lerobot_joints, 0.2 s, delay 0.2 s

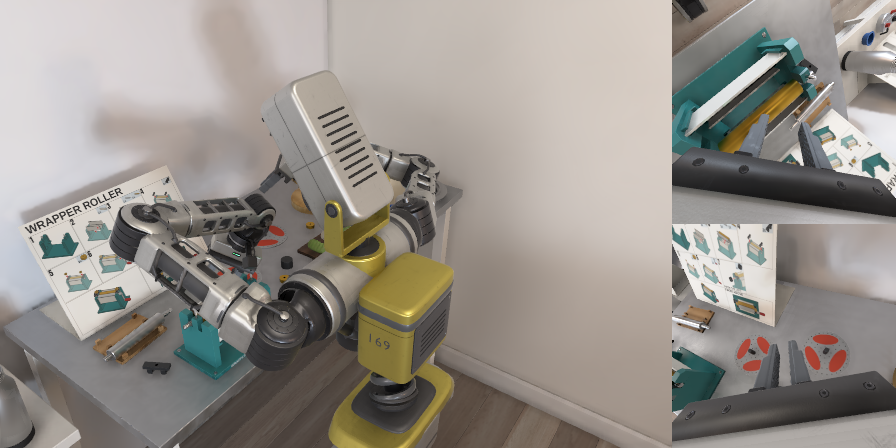R joints 71 67 -53 104 -93 66 0, 536 -277 1085, 59 39 -71, 55 -83 0, 14. L joints 114 10 -105 113 -89 98 -129, 384 59 1018, 35 38 -86, 63 58 51, 42. Torso joints 410. Base. Camera -452 732 1794, 51 -69 -51, -81 -59 -1
{"right_j1.pos": 71.2, "right_j2.pos": 67.2, "right_j3.pos": -53.1, "right_j4.pos": 103.6, "right_j5.pos": -93.0, "right_j6.pos": 65.6, "right_j7.pos": 0.1, "right_grip.pos": 13, "left_j1.pos": 114.0, "left_j2.pos": 10.4, "left_j3.pos": -104.9, "left_j4.pos": 112.7, "left_j5.pos": -89.1, "left_j6.pos": 97.6, "left_j7.pos": -128.7, "left_grip.pos": 38, "t1.pos": 409.9, "forward.pos": 0.0, "left.pos": 0.0, "turn_left.pos": 0.0}

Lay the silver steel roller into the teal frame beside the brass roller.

{"right_j1.pos": 71.2, "right_j2.pos": 67.2, "right_j3.pos": -53.1, "right_j4.pos": 103.6, "right_j5.pos": -93.0, "right_j6.pos": 65.6, "right_j7.pos": 0.1, "right_grip.pos": 13, "left_j1.pos": 111.4, "left_j2.pos": 14.8, "left_j3.pos": -104.4, "left_j4.pos": 104.7, "left_j5.pos": -85.0, "left_j6.pos": 96.9, "left_j7.pos": -124.2, "left_grip.pos": 38, "t1.pos": 410.0, "forward.pos": 0.0, "left.pos": 0.0, "turn_left.pos": 0.0}
